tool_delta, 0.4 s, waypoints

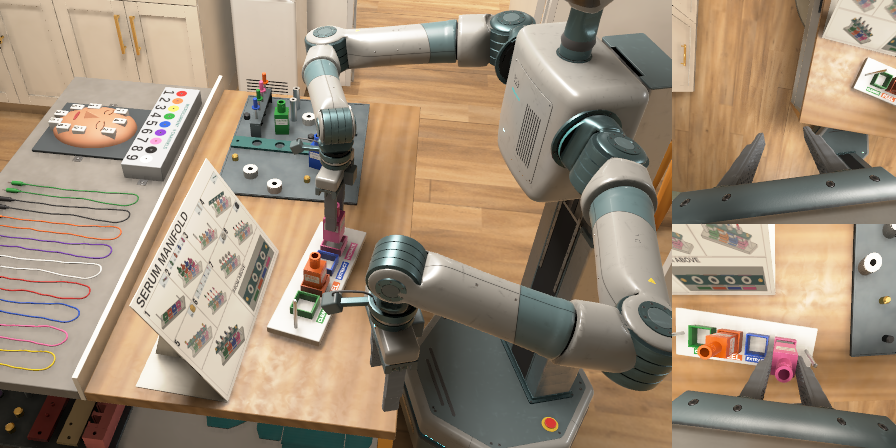R 13 1066 1135, 0 100 0, 32 0 95, 40. L 89 904 594, 0 100 0, -19 0 98, 71. Base. Camera 1181, 1 69 72, 100 -2 0

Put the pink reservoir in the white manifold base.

R500501505500500500494 L500500500 B500500500
